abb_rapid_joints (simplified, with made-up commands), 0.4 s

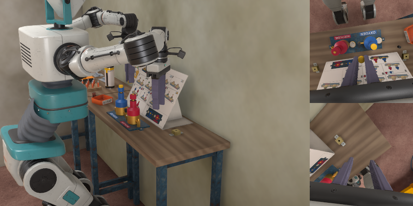R joints 135 69 -124 128 -73 88 105, 341 -292 163, 0 0 -100, -78 -63 0, 48. L joints 106 17 -90 104 106 -92 86, 373 17 182, 0 1 -100, 2 100 1, 18. Torso joints 254. Base. Camera -354 -1477 629, 47 82 -32, 87 -50 0
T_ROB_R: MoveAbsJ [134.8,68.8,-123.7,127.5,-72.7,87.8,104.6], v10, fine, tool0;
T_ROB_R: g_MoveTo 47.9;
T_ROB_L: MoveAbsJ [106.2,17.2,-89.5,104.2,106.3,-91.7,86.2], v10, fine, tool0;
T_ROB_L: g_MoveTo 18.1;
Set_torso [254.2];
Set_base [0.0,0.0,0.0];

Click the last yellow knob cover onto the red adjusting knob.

T_ROB_R: MoveAbsJ [134.8,68.7,-123.6,127.4,-72.6,87.9,104.6], v10, fine, tool0;
T_ROB_L: MoveAbsJ [106.1,3.8,-89.7,97.4,106.1,-89.2,92.5], v300, fine, tool0;
T_ROB_L: g_MoveTo 8.9;
